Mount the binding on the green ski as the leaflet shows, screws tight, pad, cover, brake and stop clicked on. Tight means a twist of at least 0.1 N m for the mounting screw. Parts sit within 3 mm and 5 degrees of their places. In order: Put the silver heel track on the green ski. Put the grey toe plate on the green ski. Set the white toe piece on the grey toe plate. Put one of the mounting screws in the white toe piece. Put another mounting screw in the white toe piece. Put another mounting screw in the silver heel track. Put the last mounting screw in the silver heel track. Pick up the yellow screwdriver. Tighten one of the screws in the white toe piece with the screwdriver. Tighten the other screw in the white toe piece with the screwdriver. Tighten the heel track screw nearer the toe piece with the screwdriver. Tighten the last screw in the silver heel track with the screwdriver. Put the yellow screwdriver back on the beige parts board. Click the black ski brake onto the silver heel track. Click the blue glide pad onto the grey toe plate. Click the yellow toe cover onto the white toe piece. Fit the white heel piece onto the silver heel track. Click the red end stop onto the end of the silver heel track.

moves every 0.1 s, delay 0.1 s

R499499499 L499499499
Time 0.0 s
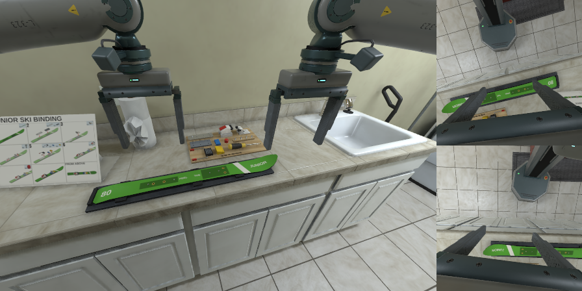C534 R544560335500600500401500484128e622509307 L455560336500600500401500484128e381507296 E491534

B503500501
B510500503
B521500506
B531500508
B540500511
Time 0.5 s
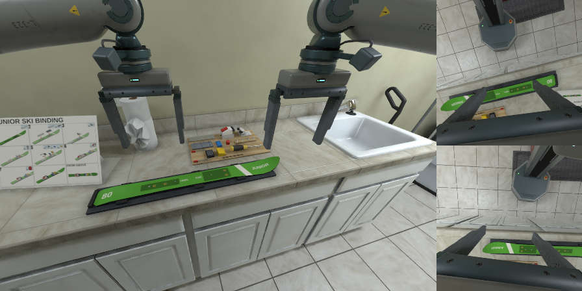C534 R544560336500600500401500484128e622509307 L454560337500600500401500484128e381507297 E491534

B547501513
B552501514
B554501514
B554501515
B552501515
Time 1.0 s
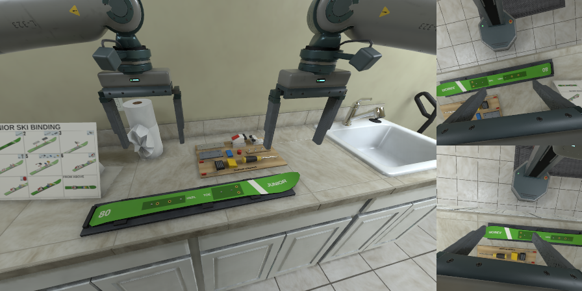C534 R544561336500600500401500484128e623509303 L455560337500600500401500484128e382507294 E491534

L500499497 B547501513
B541500511
B533500509
L500498496 B524500507
B513500504
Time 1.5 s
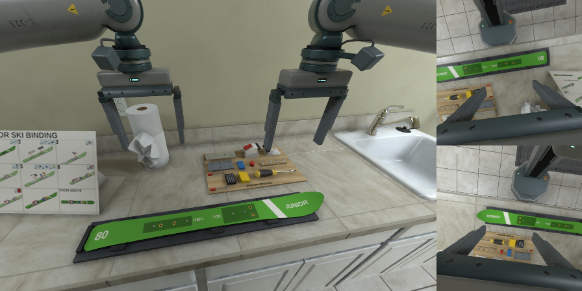C534 R544561335500600500401500484128e623509304 L455560336500600500401500484128e382506294 E491534

R500498496
hold
hold
hold
hold
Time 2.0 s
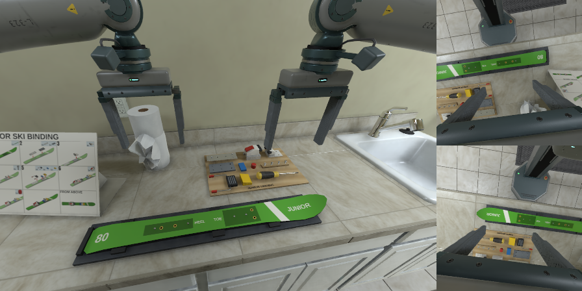C534 R544560335500600500401500484128e622509307 L455560336500600500401500484128e381506297 E491534

hold
hold
hold
hold
E497507
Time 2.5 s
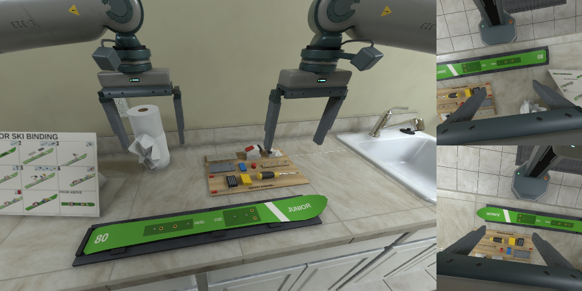C534 R544560335500600500401500484128e622509307 L455560336500600500401500484128e381507296 E491534

E490526
E483545
L499500499 E481551
E486538
hold
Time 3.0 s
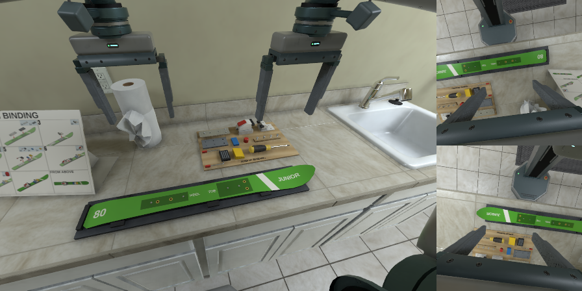C543 R537557340500600500403500477128e617505316 L448557335500600500403500477128e377503290 E487543

hold
hold
hold
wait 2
R495505506500502500500 L492501494
R489512514500505500500 L482502489
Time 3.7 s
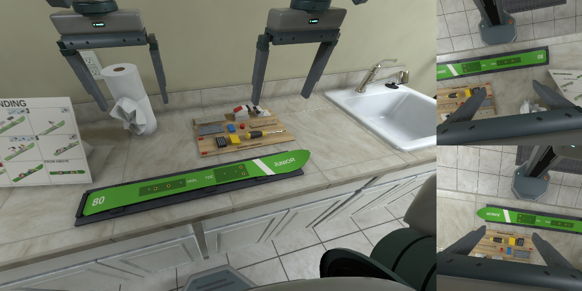C546 R535556341500600500403500475128e615504319 L446556334500600500403500476128e376502288 E486546

R481524527500513500500 L465505480
R473532536500520500500e473505524 L451508474e459514469
R469538543500526500500e468506527 L442510468e453517460
R467540546501529500500e464506528 L439510466e453519456
R467541547501530500500e462509528 L439510465e454522454
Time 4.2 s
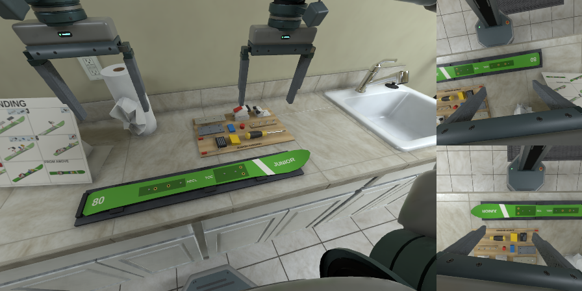C546 R527565351500600499400500494128e607506325 L432558327500600500403500476128e364506279 E486546

R468541548501530500500e460511528 L440510465e457524452
R468541548501530500500e458513528 L440510466e460526451
R468541548502530500460e457515527 L440510466e463527449
R468541548502530500460e455517526 L440510466e466528448
R468541548502529500460e454520526 L440511466e470529447
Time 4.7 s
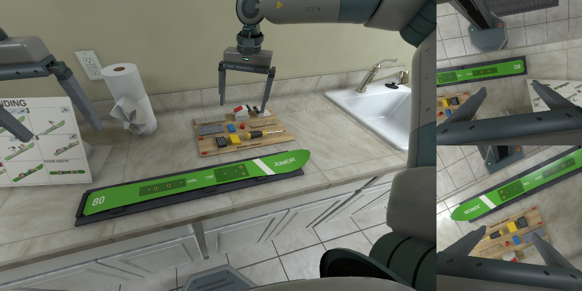C546 R514582371500600499406501535116e592510336 L408562313500600500403501476128e346515258 E486546

R469541548501529501472e452522525 L444510467e474528450
R468541548501530501500 L449509471e479526455
R469542549501530501500 L462506477
R469542549501530500500 L474504484
R469542549502531500500 L486502491
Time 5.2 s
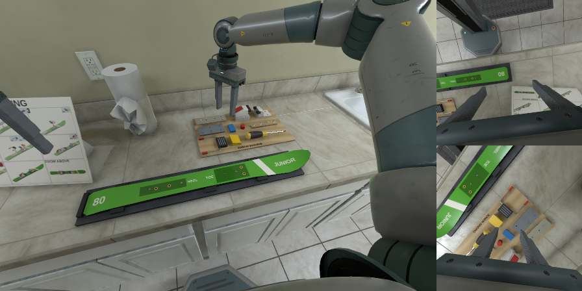C546 R501599391500600499429501570060e573519346 L386567301501600500403501476128e336526238 E486546

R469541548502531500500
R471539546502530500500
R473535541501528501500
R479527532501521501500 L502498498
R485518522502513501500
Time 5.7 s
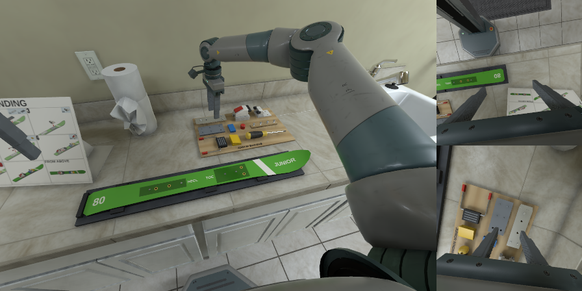C546 R489616410501600499464501593060e549533351 L382568299500600500403500476128e335528234 E486546

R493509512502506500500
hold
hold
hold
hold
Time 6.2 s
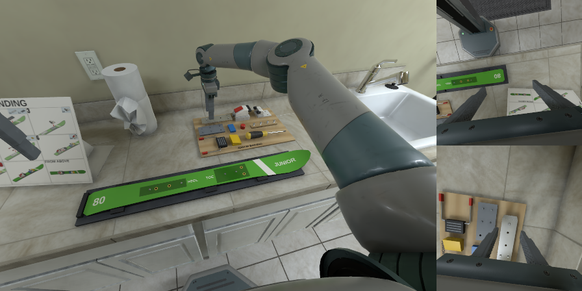C546 R485621416500600500475500597060e540540352 L382568299500600500403500476128e335528234 E486546

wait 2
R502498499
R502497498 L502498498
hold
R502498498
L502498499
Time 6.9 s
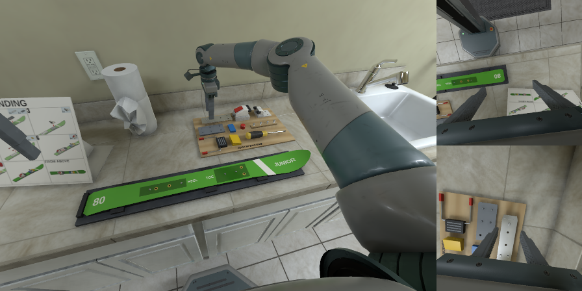C546 R485621416500600500475500597060e541539352 L382567298500600500403500476128e335528234 E486546

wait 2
R509499500
R518499502
R533503506
R544508508
R543516507
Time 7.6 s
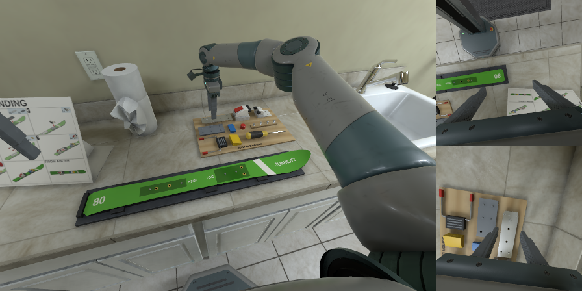C546 R489621416501600500475500597060e545539352 L383567298500600500403500476128e335528234 E486546

R535521505
R521521502
R511518501
R505511500e496508501
R502505499e494505501
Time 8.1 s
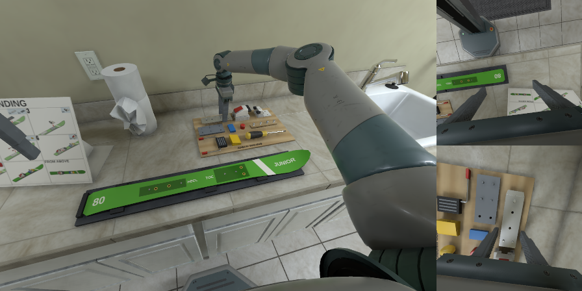C546 R501628419500600500475500597060e553543353 L382567298500600500403500476128e335528234 E486546

R501501499500500501500e494502501
R501499499
hold
R502499499500501500460
R501499499500501500460
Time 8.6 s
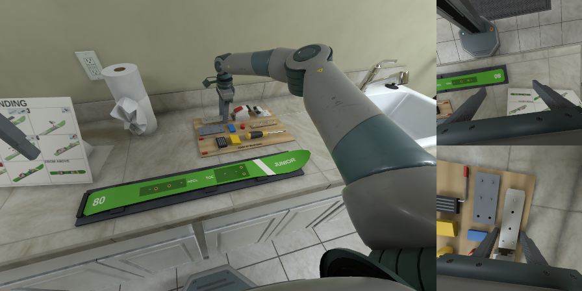C546 R501630419500600500475500597060e553543353 L383567298500600500403500476128e335528234 E486546

R501499499500500500460
R501499499500500500490
R501497498500500500490
R501489498500500500490
R501478498
R500460495
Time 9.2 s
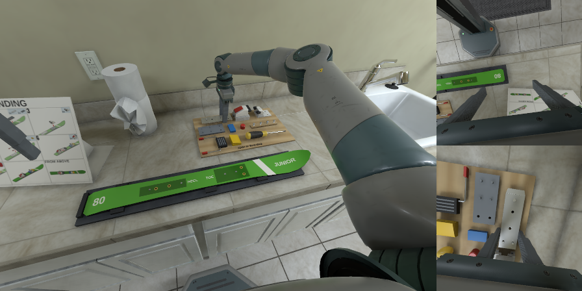C546 R501629419500600500475500597047e553542353 L383567298500600500403500476128e335528234 E486546

R497446490
R491439480
R485441469
R479448459
R476455452
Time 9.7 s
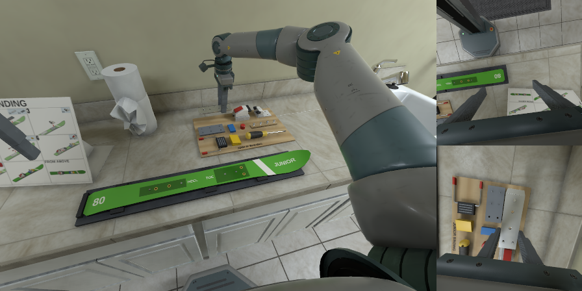C546 R499610414500600500475499597047e556530351 L382567298500600500403500476128e335528234 E486546

R473462447e502466489
R471468444e499468489
R470473441e496471489
R469478440e493474490
R468482438
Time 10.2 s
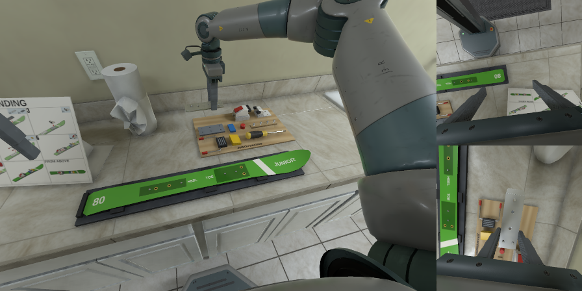C546 R488595394500600501475499597047e558515346 L382567298500600500403500476128e335528234 E486546

R468486438
R468489438
R468493438
R468497437
R467502437e473486492
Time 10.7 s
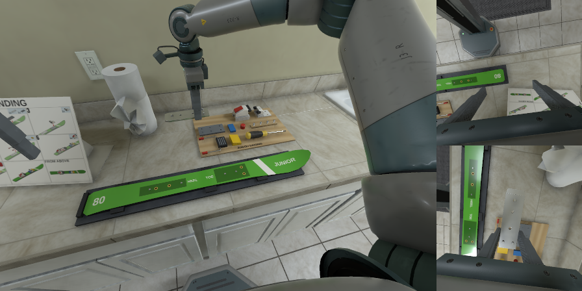C546 R476590372500600501475499597047e554506342 L383567299500600500403500476128e335528234 E486546

R467507438
R468513439
R470521442
R473530446
R478542456
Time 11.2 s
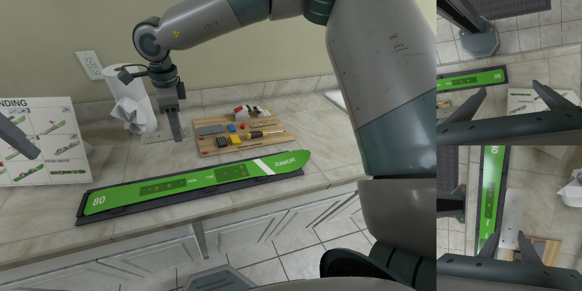C546 R461593345500600501475500597047e543501339 L383567299500600500403500476128e335528235 E486546

R484552466e466519504
R491556479e472524507
R496554489e478526508
R499542496
R501530498
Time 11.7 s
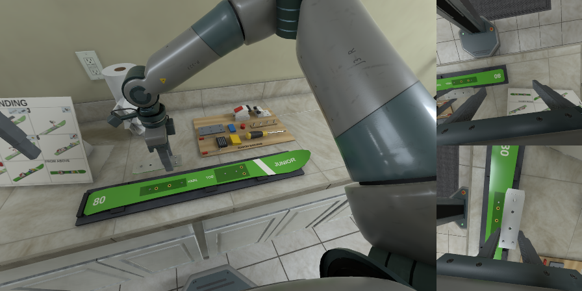C546 R455613332500600500475500597047e530507340 L383567299500600500403500476128e335528235 E486546

R501516499
hold
hold
hold
hold
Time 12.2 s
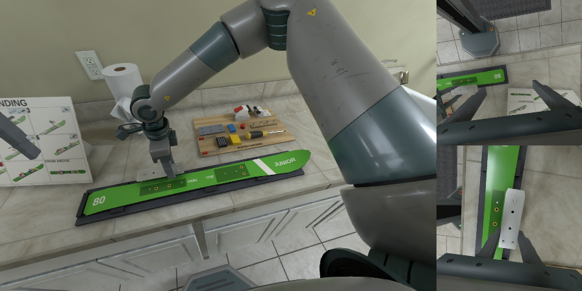C546 R454621331500600500475500597047e528511342 L383567299500600500403500476128e335528235 E486546

R503500494
R505501486
R508503477
R509503471
R509503474
R507502480
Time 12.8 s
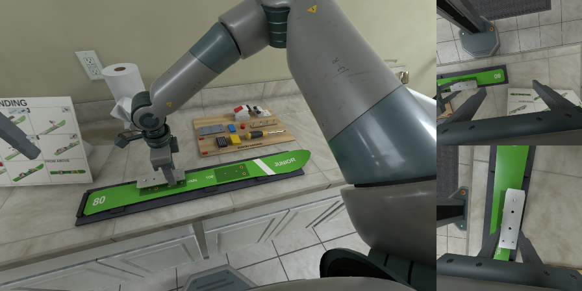C546 R456622325500600500475500597047e527510341 L383567299500600500403500476128e335528235 E486546

R505504488
R503505493
R501507497
R501506499
R501504499500499501500
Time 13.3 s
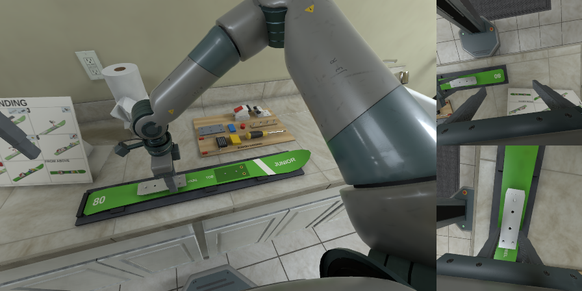C546 R458625321500600500475500597047e526510340 L383567299500600500403500476128e335528235 E486546

hold
hold
hold
R501500500500500500513
hold
hold
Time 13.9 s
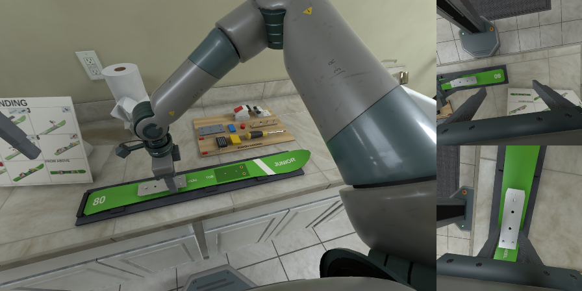C546 R458625321500600500474500597059e526511341 L383567299500600500403500476128e335528235 E486546

hold
R501494499
R501485499e504491497
R503471504e512484496
R506456512e522479495
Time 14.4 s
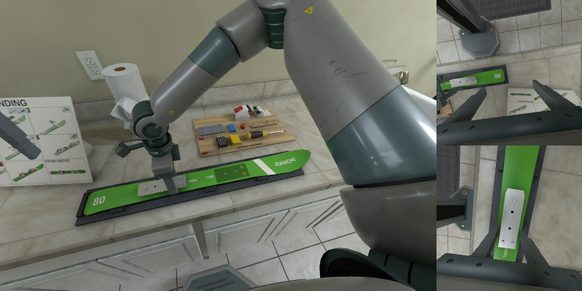C546 R458624321500600500474500597060e526510340 L383567299500600500403500476128e335528235 E486546

R512452525e532482498
R517457540e538489502
R523470551
R525483559
R526494563
